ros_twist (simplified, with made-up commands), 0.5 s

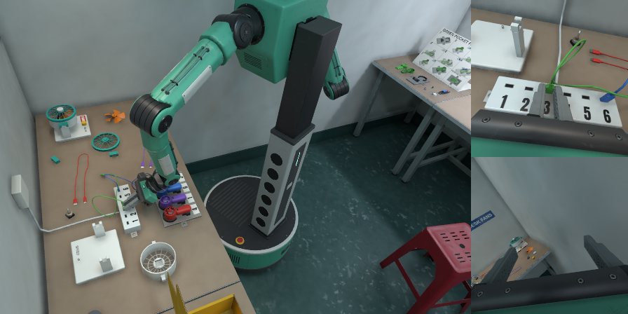R 351 -348 346, 83 55 -7, 51 -80 -30, 110. L 162 689 54, 35 76 -55, 91 -42 -1, 14. Base. Camera -607 1101 1126, 42 -59 -69, -76 -64 9

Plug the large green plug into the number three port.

right_twist: {linear: {x: 0.001, y: 0.003, z: 0.001}, angular: {x: 0.00, y: 0.00, z: 0.00}}
right_gripper: {position: 0.110}
left_twist: {linear: {x: 0.001, y: 0.002, z: 0.013}, angular: {x: 0.03, y: 0.00, z: 0.00}}
left_gripper: {position: 0.000}
cmd_vel: {linear: {x: 0.000, y: 0.000}, angular: {z: 0.000}}
